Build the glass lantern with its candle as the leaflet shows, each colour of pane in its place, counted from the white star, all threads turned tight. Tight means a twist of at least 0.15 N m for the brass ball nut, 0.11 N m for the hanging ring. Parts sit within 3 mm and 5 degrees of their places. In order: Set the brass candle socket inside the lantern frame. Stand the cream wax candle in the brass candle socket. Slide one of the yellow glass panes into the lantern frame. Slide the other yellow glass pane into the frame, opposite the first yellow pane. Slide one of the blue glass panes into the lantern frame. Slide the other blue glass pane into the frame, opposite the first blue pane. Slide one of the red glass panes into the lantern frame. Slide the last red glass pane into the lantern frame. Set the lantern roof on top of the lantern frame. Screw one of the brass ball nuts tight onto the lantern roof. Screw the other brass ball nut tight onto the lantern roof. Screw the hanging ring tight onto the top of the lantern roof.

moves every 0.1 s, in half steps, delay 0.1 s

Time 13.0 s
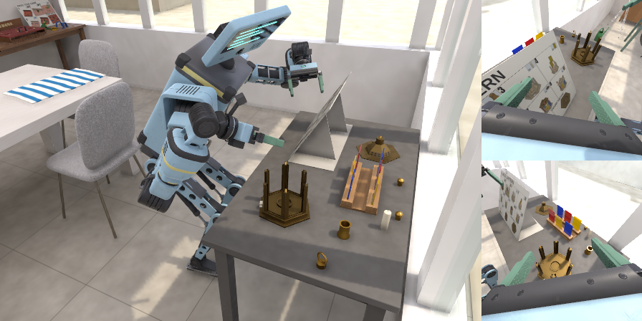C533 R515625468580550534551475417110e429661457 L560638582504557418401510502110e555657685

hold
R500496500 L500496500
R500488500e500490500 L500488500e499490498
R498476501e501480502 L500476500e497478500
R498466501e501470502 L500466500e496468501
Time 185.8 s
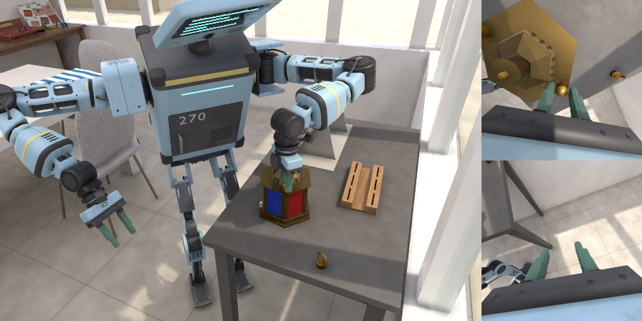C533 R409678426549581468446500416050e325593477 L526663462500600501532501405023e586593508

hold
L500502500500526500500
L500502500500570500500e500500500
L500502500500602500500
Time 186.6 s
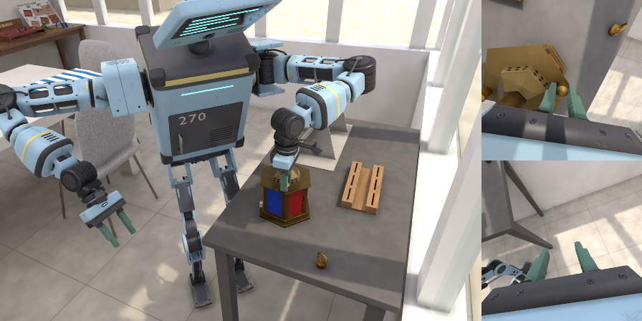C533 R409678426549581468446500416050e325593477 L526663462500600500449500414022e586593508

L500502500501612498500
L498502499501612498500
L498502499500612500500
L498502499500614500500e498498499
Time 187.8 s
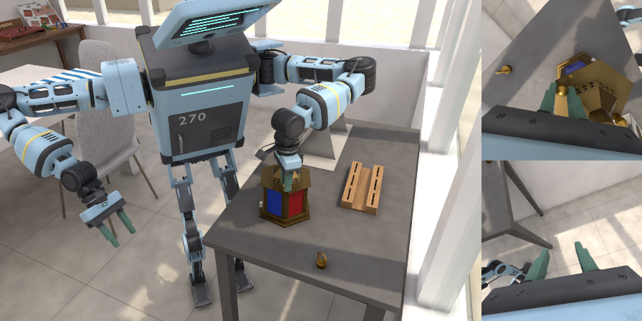C533 R410678426549581468446500416050e325593477 L526663462500600500501500600022e586594508

L497502500500614500500
L497502500501614498500e500500500
L497502500501614498500
L497502500503612500500
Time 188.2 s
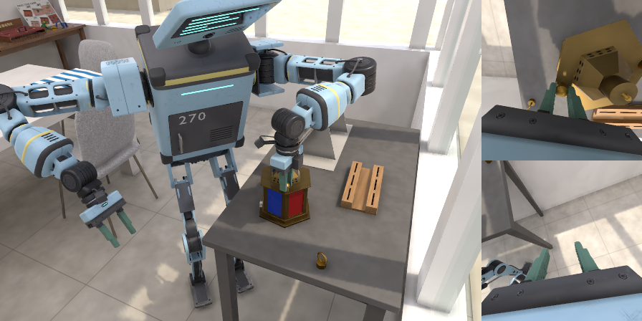C533 R410678426549581468446500416050e325593477 L526663462500600500575500566022e586594508

L497502500503612500500e500500497
L499502502500614500500
L499502502500614500500
L499502502501614498500e500498500
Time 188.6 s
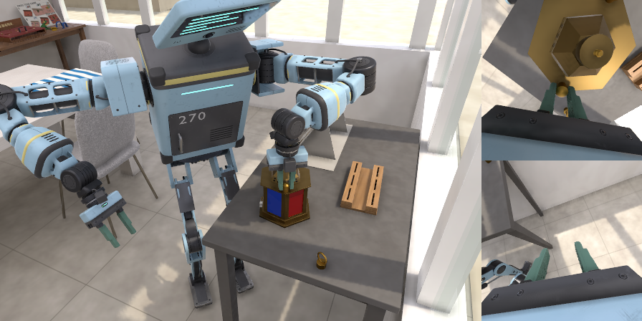C533 R409678426549581468446500416050e325594477 L526664462500600500600500500022e586594508

L499502502501614498500
L499502502501588498500
L499502502501544498500
hold
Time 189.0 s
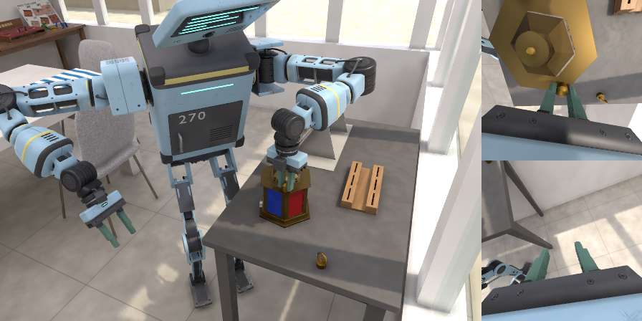C533 R409678426549581468446500416050e325594477 L526664462500600501571501430022e586594508

hold
L500502500500498500510
L500502500500498500507
hold
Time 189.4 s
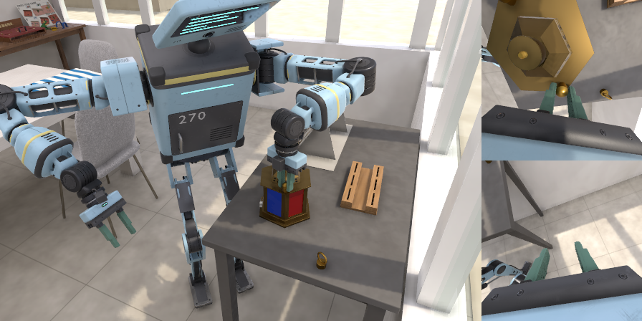C533 R409678426549581468446500416050e325594477 L526664462500600501567501426028e586594508

hold
L500500500500492500500
L500500500500454500500
L500500500500412500500e502496501
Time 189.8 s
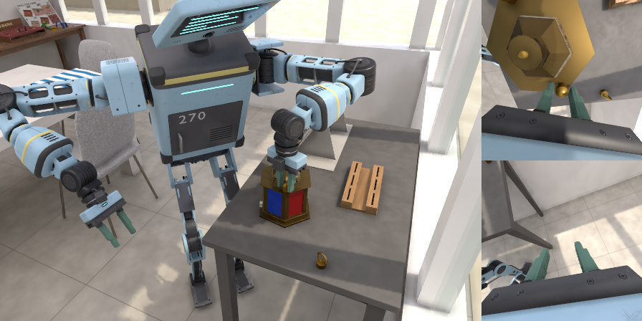C533 R409678426549581468446500416050e325594477 L526664462500600501569501428029e586594508

L500500500500392500500
L500498500500388500500
L500500500499386502500e500496500
L500500500499386502500
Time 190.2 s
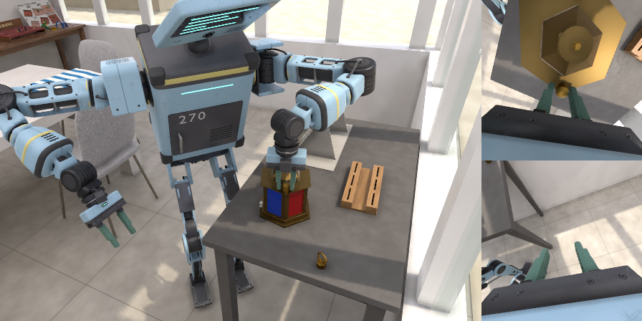C533 R409678426549581468446500416050e325594477 L526664462500600501600500492029e586594508

L499500502500386500500
L500498500500386500500
L500500500500388500500e500498500
L500500500500388500500
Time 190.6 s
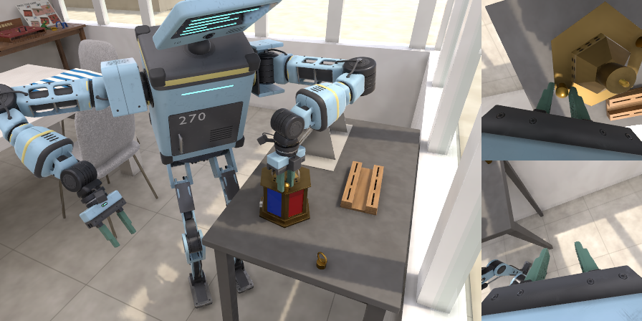C533 R409678426549581468446500416050e325593477 L526664462500600501572499569029e586594508

L500500500499388502500
L499502502499386502500e498500499
L500500500500386500500
L500500500500388500500
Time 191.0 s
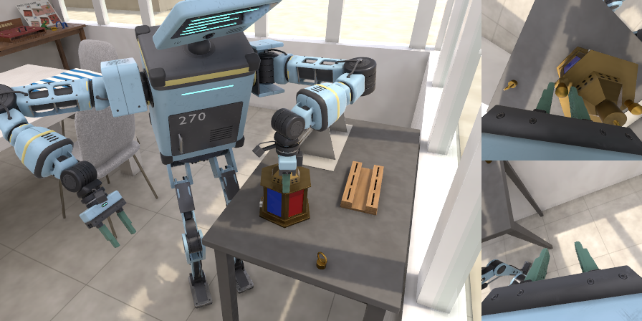C533 R409678426549581468446500416050e325593477 L526664462500600501487499599029e586594508

L497500500500388500500e500496500
L500500500500386500500
L500498500498386499500
L500500500498386499500e502498501
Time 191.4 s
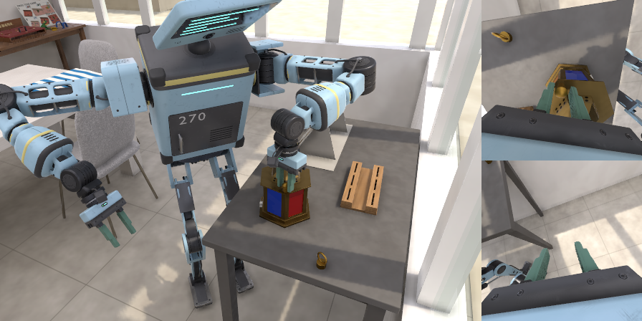C533 R409678426549581468446500416050e325593477 L526664462500600501418499557029e586594508

L500500500499388502500
L500500500499388502500
L500500500500386500500e500498500
L500500500500386500500
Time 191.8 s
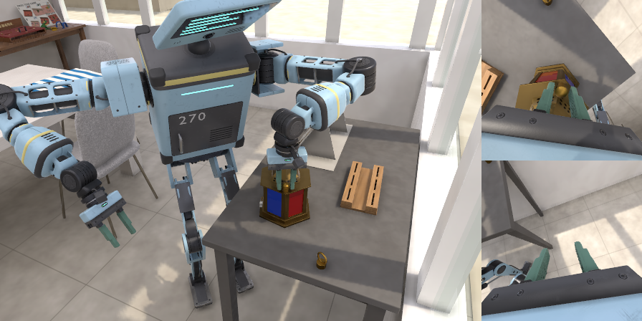C533 R409678426549581468446500416050e325593477 L526664462500600501403500477029e586594508

L500500500500386500500
L500502500500388500500e502496501
L500500500500388500500
L500500500500386500500
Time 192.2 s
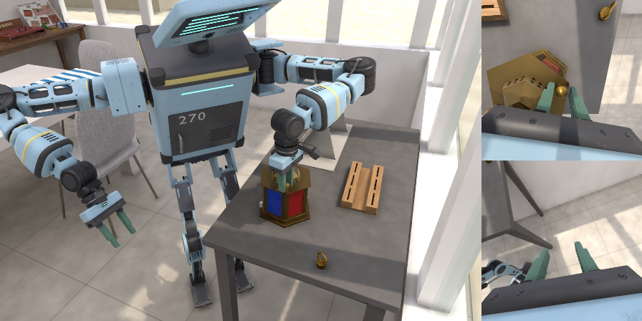C533 R409678426549581468446500416050e325593477 L526664462500600501452501412029e586593508

L499500502499386502500e498500499
L500500500500396500500
L500500500500434500500
L500500500500474500500
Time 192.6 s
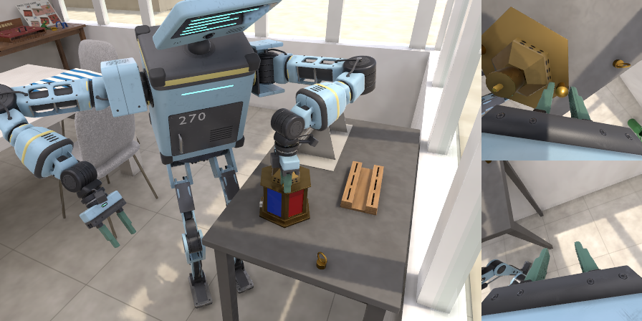C533 R409678426549581468446500416050e325593477 L526664462500600501527501404029e586593508

L500500500
L500500500500500500482
hold
hold
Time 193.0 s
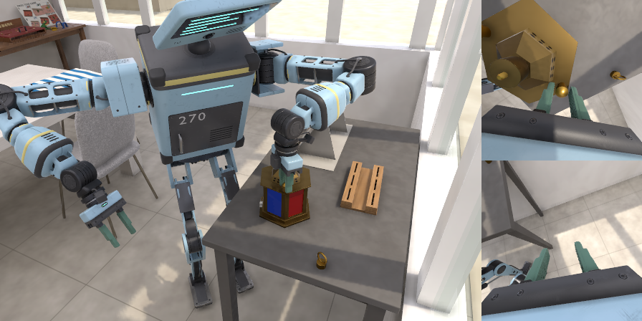C533 R409678426549581468446500416050e325593477 L526664462500600501532501405023e586593508

hold
L500500500500508500500
L500500500500546500500
L500500500500588500500e498498499
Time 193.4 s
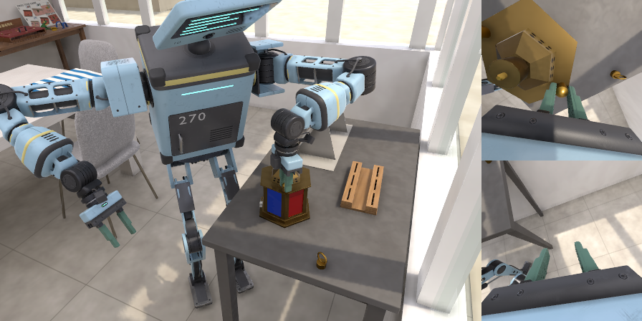C533 R409678426549581468446500416050e325593477 L526664462500600501526501403022e586594508

L500500500500608500500
L500500500500610500500
L500500500501610498500e498498499
L500500500501612498500
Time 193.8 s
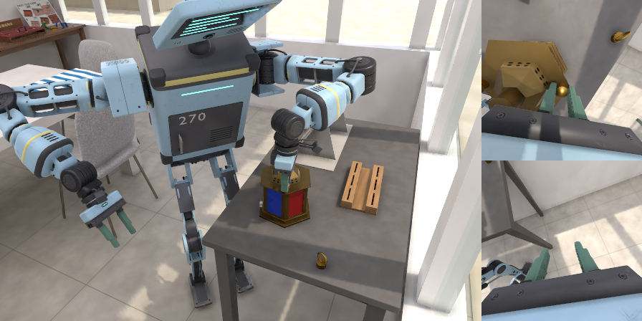C533 R409678426549581468446500416050e325593477 L526664462500600501460500408022e586594508

L500500500501612498500
L500500500500612500500e498498499
L498500499500610500500
L498500499500608500500
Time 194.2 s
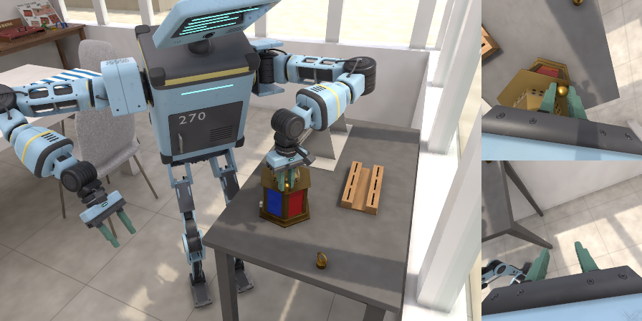C533 R409678426549581468446500416050e325593477 L526664462500600501403500477022e586593508

L498500499500588500500
L498500499501566498500
L498500499500556500500e498496499
L498500499500556500500
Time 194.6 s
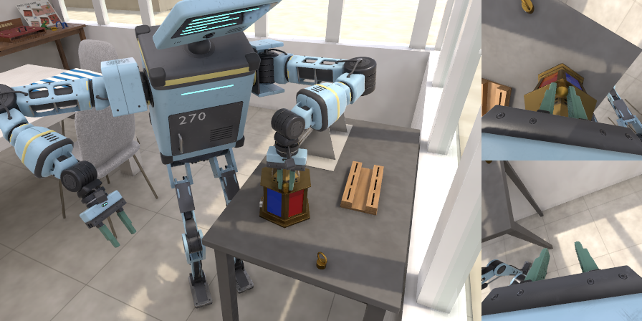C533 R410678426549581468446500416050e325593477 L526664462500600501407500536022e586594508

L499500502500556500500
L499500502500556500500
L500500500500554500500
L500500500500554500500
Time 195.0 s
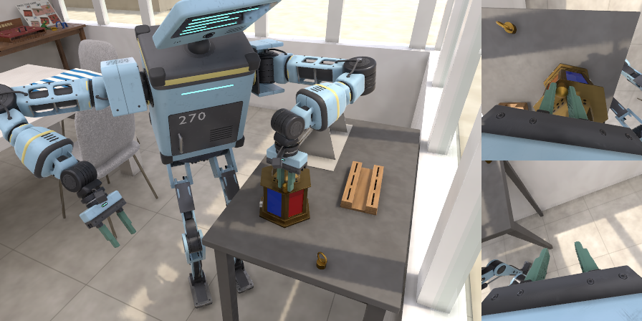C533 R409678426549581468446500416050e325593477 L526664462500600501428500570022e586594508

L500500500500554500500e498496499
L500500500500552500500
L500500500500534500500
hold
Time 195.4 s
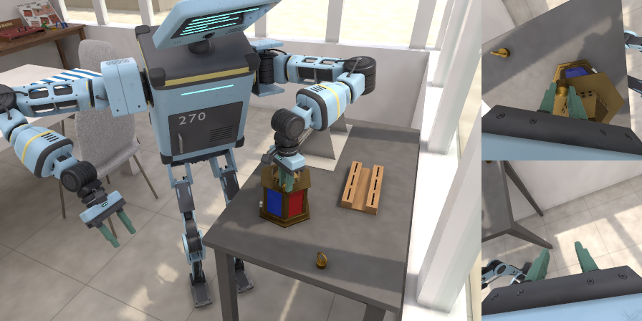C533 R409678426549581468446500416050e325593477 L526664462500600500455499590022e586594508

hold
L500500500501526498500
L500500500501550498500
L500500500500560500500
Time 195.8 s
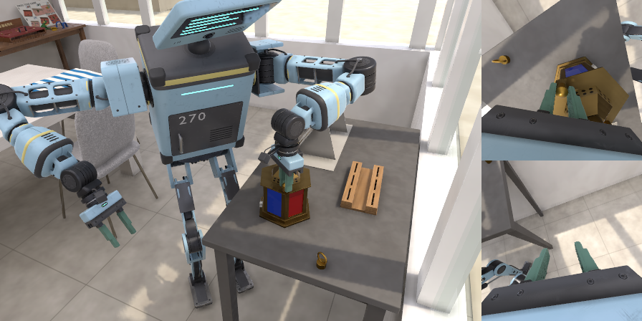C533 R409678426549581468446500416050e325593477 L526664462500600501467499594022e586594508

L500500500500558500500
L500500500500536500500
L500500500500514500500
hold
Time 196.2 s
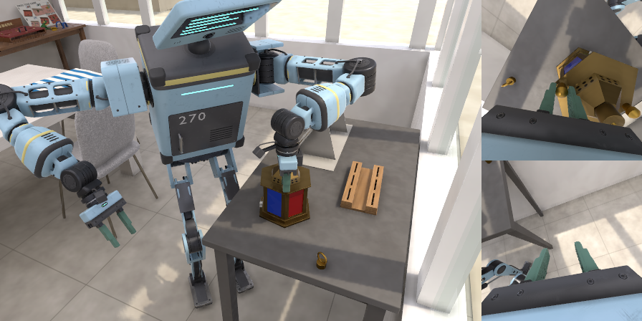C533 R409678426549581468446500416050e325593477 L526664462500600501504499600022e586594508

hold
L500502500e500494500
L502504501500500500510
L502506501500500500507
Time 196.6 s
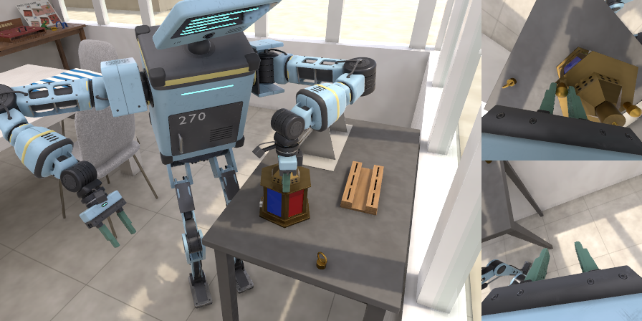C533 R409678426549581468446500416050e325593477 L526664462500600501504499600022e586594508

hold
L500502503
L500496503
L502474501
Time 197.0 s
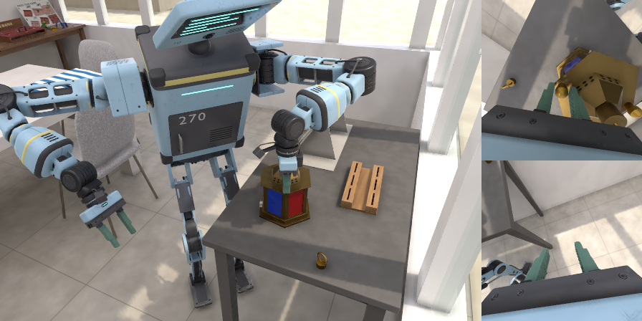C533 R409678426549581468446500416050e325593477 L526664462500600501504499600028e586594508

L502448497500502500530
L515444471500508500500
L529458445500514500500
L539476422500518500500
